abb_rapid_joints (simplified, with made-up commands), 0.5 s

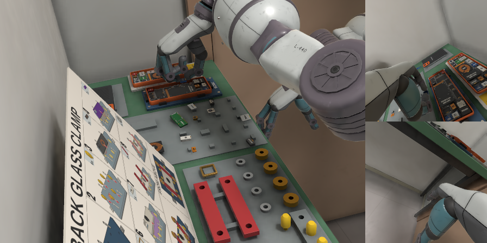R joints -16 13 -15 121 -6 -62 20, 351 -147 676, -9 -2 -100, 99 3 -9, 119, tips 21 -14 152, 30 130 154, 6 130 154. L joints 61 21 -72 106 18 -98 83, 634 -53 915, -1 1 -100, -97 -25 0, 1, tips 24 -42 133, 27 -73 136, 9 -55 83. Torso joints 553. Base. Camera 585 902 1407, 6 -84 -54, -99 1 -11
T_ROB_R: MoveAbsJ [-16.1,13.0,-14.8,120.7,-6.4,-61.9,19.5], v10, fine, tool0;
T_ROB_R: g_MoveTo 119.0;
T_ROB_R: Set_thumb [21.3,-13.7,151.9];
T_ROB_R: Set_index [29.9,129.6,153.6];
T_ROB_R: Set_middle [5.8,130.3,154.5];
T_ROB_L: MoveAbsJ [60.8,21.3,-72.1,105.5,17.5,-97.9,83.2], v10, fine, tool0;
T_ROB_L: g_MoveTo 1.0;
T_ROB_L: Set_thumb [24.3,-42.2,133.5];
T_ROB_L: Set_index [26.8,-72.5,135.7];
T_ROB_L: Set_middle [8.9,-54.7,83.2];
Set_torso [553.0];
Set_base [0.0,0.0,0.0];

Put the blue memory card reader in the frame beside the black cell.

T_ROB_R: MoveAbsJ [-16.1,13.0,-14.8,120.8,-6.4,-61.9,19.5], v10, fine, tool0;
T_ROB_R: Set_thumb [21.2,-13.5,151.9];
T_ROB_R: Set_index [30.0,129.5,153.6];
T_ROB_R: Set_middle [5.7,130.2,154.5];
T_ROB_L: MoveAbsJ [62.1,12.7,-73.4,96.4,15.2,-98.0,85.3], v150, fine, tool0;
T_ROB_L: g_MoveTo 0.0;
T_ROB_L: Set_thumb [24.9,-45.2,132.3];
T_ROB_L: Set_index [27.5,-70.5,134.5];
T_ROB_L: Set_middle [8.9,-54.7,83.1];
